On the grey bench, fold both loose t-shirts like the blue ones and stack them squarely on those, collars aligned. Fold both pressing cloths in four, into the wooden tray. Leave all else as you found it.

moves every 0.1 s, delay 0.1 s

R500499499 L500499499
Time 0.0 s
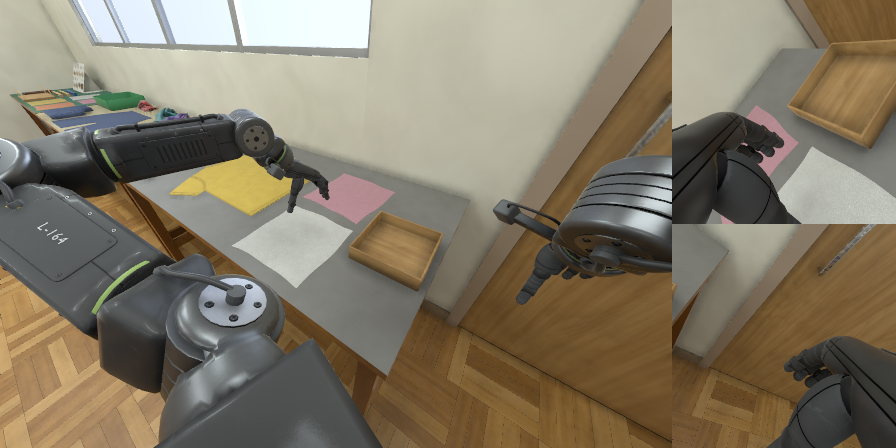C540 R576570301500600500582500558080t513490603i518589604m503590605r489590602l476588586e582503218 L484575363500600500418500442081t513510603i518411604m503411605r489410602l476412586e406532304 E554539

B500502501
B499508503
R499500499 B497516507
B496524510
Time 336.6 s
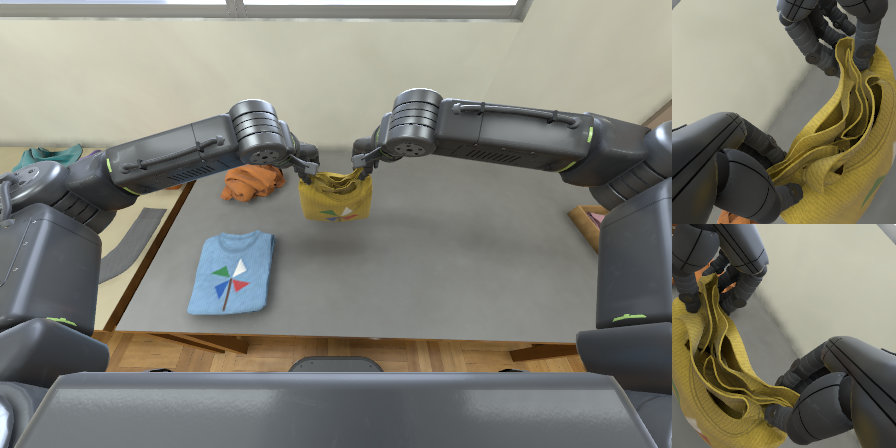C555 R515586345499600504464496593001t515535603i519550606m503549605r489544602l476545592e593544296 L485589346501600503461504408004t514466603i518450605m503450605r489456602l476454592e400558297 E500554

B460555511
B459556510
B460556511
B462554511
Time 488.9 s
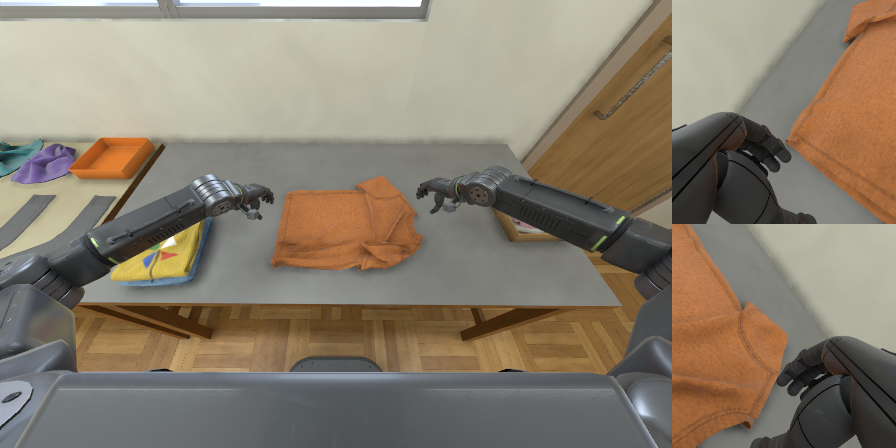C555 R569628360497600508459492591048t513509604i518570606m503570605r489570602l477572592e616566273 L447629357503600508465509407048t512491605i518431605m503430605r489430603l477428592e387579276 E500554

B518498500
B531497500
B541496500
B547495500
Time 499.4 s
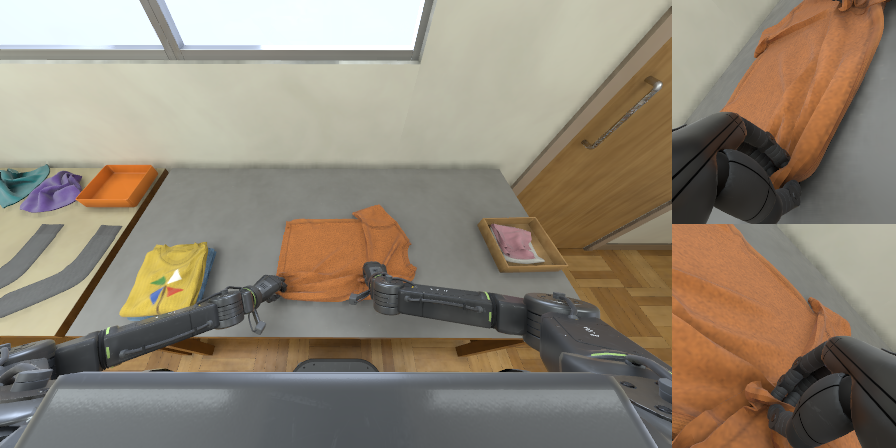C555 R525670317500600505494495600002t514536601i518550604m504552604r489551602l477553592e595603269 L455674307505600508445510417005t514465600i518449604m503446604r489446602l476445592e385594250 E500554

Rt500506498i499494499m500496500r500497500l500497500 L502499502503500498500t500495499i499505499r500503500l500504500
Rr500497500l500497500 L501500501503500498500m500503500r500503500
R500500499501500500500m500497499r500497500l500497500 L501500500503500498500t500495499i500506499m500503500r500503500l500503500
Rt501508497i500493498m500496499r500497500l500497500 Lt500494498i500506498
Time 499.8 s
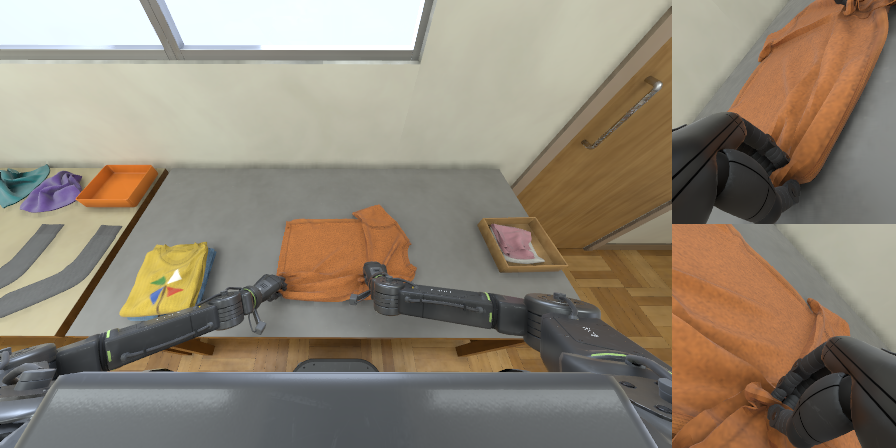C555 R525670317500600506494494600001t513536601i517549605m503550604r489548602l477550592e596603269 L456674308508599511445514418002t514464601i517450604m503448604r489450602l476449592e386595249 E500554

L501500499502500499500i500507498m501504499r500502500l500502500
R501500500501500500500 Lt501493498i500507498r500502500l501502500
Rt501509497i500492497r500499500l500499500 L500500500502500499500
Rm500496499 Lt500492497m500503499r500502500l500502500
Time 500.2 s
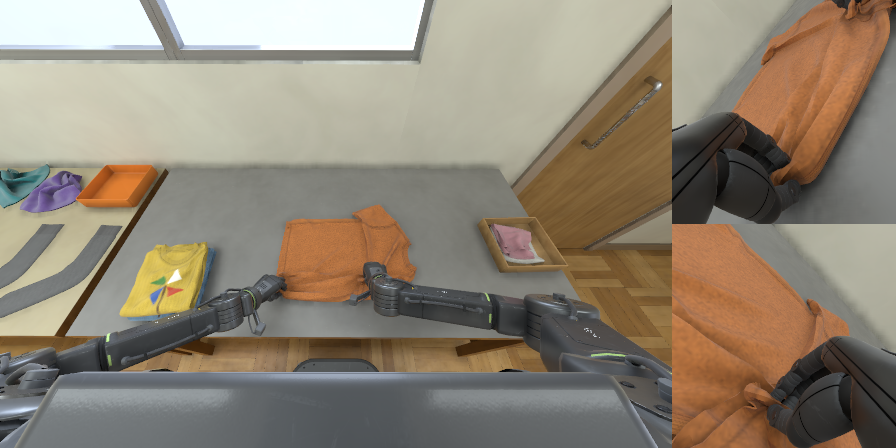C554 R525670317500600507494493600000t514536602i517549605m503549604r489546602l477547592e595603269 L456674308509599513445516418000t514464601i517451605m504450604r489453602l477451592e386596247 E500554

R500499499r500499500l500499500 L500500499t500492497i500508497m500504499r500502500l500502500
Rt501510496i499491497 L500500499501500500500
Rr500499500l500499500
Lt500491497i499509497r500501500l500501500
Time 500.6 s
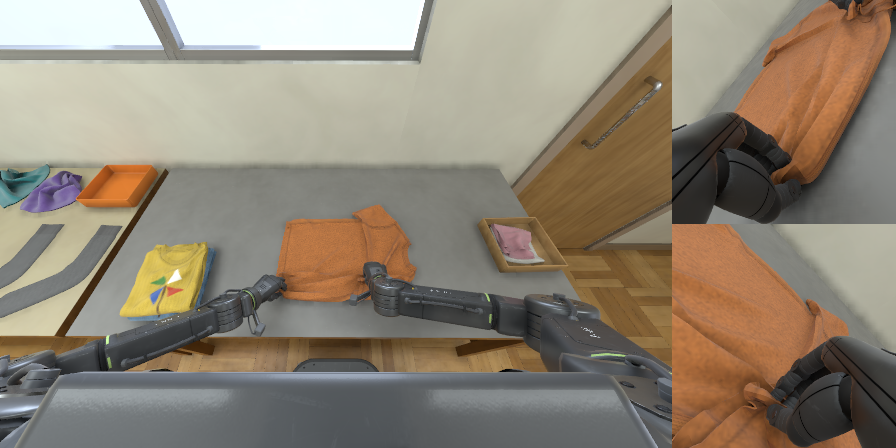C554 R525670317500600507494493600000t514536602i517549605m503548605r489545602l477546592e595603269 L456674308510598514445517418000t514463602i518451605m504451604r489455602l477453592e386596246 E500554

R501496497501499500500m501496498 L500498499
R502492496501497500500r500499500 L500496499
R504488494501496500500 L500494499t500491496m500504499r500501500l500501500
R505485493501495500500 L501493499i499510497m500505499
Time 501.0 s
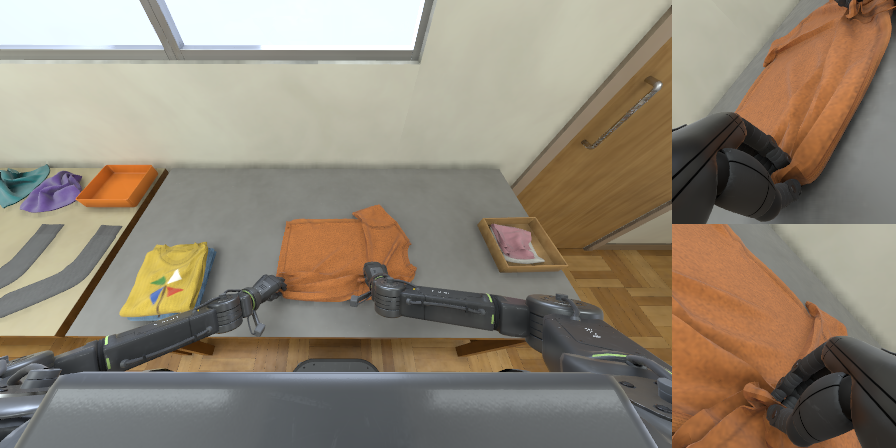C555 R525668316500600508492492599000t514536602i517549605m504548605r489544603l477546592e597602268 L456673308510598515445517418000t514463602i518451605m504451605r489456602l477454592e386596246 E500554

R506482491502495500500 L501492499t500490496
R506480491502494500500 L501492499r500501500
R506480491502494501500 L500491500i500510496m500505498l500501500
R505481491501494501500 L500491499t501489495i500511496r500501500
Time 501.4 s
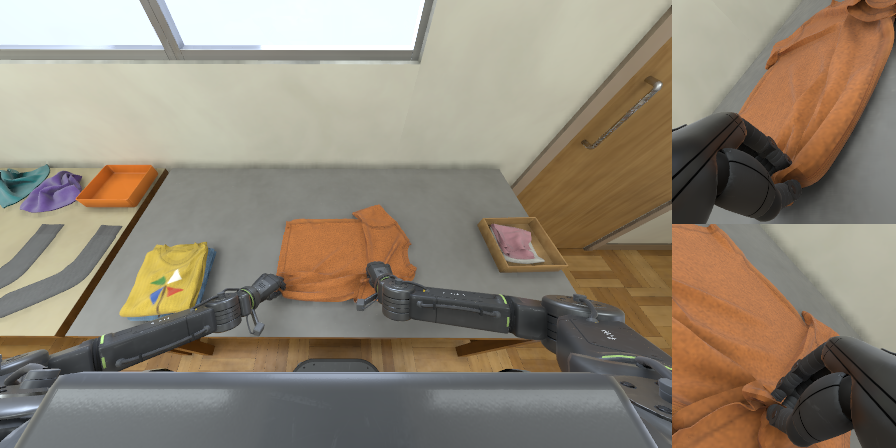C554 R527662314499600509487491599000t514536602i517549605m504548605r489543603l477546592e600600267 L456671308510598515445518418000t514463602i517451605m504452605r489457602l477455592e385595246 E500554

R504484492501495500500 L500493499r500501500l500501500
R503487493501496500500 L500494499
R503492495 Ll500501500
hold
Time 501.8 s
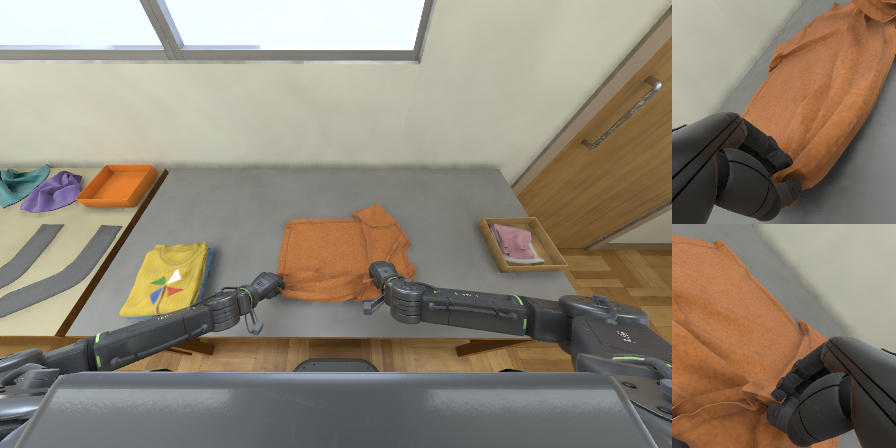C554 R528657312498599511481489598000t514536602i517549605m504548605r489543603l477546592e604597266 L456669308510598515445517418000t514463602i518452605m503453605r489458602l477456592e384593247 E500554

hold
hold
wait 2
R503496499500498500500e504494503 L500496500
R506493498501497500500 L500492500500499500500
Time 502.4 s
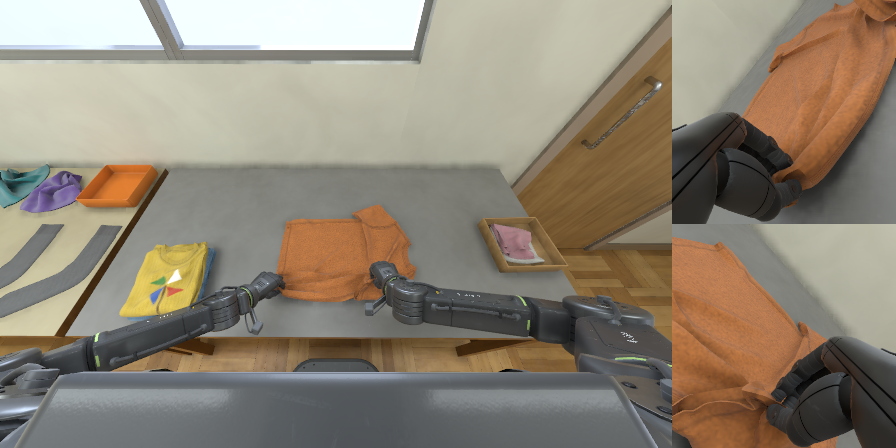C554 R528657311498599511481489598000t514536602i517549605m504548605r489543603l477546592e605596265 L456668308510598515445518418000t514463602i518452605m503453605r489458602l477457592e384593247 E500554

R509490497501496501500 L500489501
R510489497502496501500 L500487502
R511488496502496501500 L500486502500499500500
R512486497502495501500 L500485503500499500500
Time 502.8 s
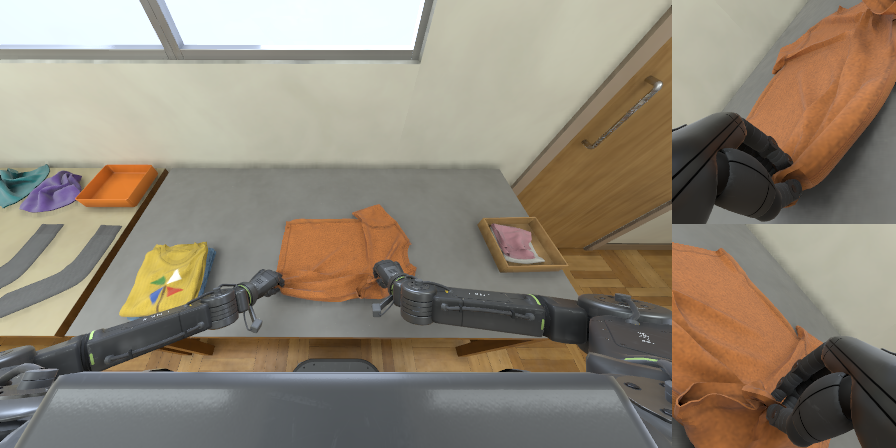C554 R531653311497599512476487596000t514536602i517549605m504548605r489543603l477546592e609591264 L456664309509598515446517418000t514463602i518452605m503453605r489458602l477457592e382591248 E500554

R513485497502495500500 L501484503
R513484498502494500500 L500483505499498500500
R512483498502494501500 L501482506
R511482499502494501500 L500481507499498501500
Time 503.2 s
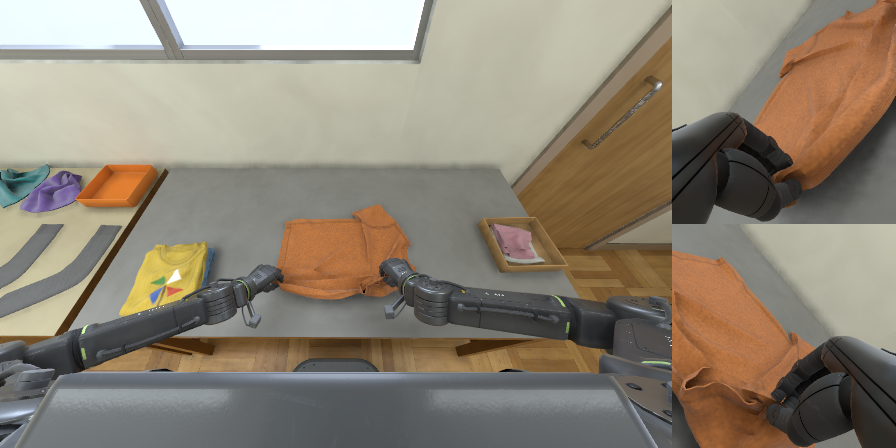C554 R535649310496599514471486594000t514536602i517549605m504548605r489543603l477546592e613587262 L456660311509599514447517417000t514463602i518452605m503453605r489458602l477457592e382589249 E500554

R510481499502494501500 L501480507499499501500
R508480499502495501500 L500480508499499501500
R507479501501496500500 L500479509499498501500
R507478504 L500479510498498501500
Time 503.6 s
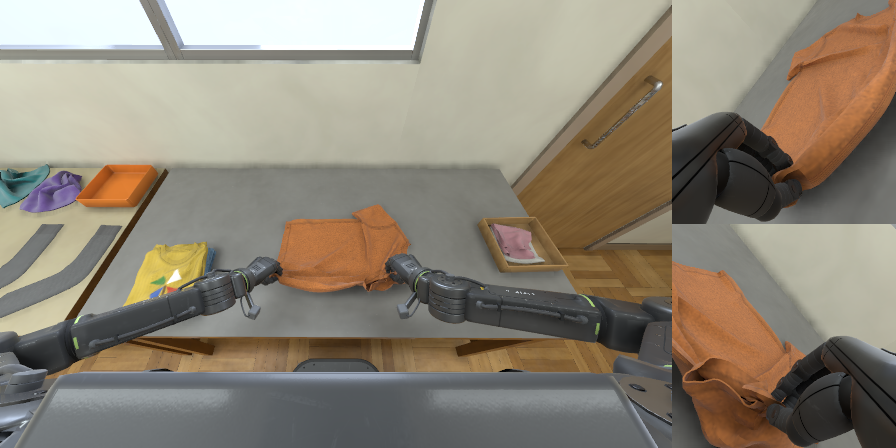C554 R538642310494599516465483592000t514536602i517549605m504548605r489543603l477546592e618581259 L456653313508599513449515416000t514463602i518452605m503453605r489458602l477457592e380587251 E500554

R506477506 L500478511498498501500t500488495
R506476509499499500500 L500477512498498501500
R505475512 L500477513
R505474514499499500500 L500476513499498501500
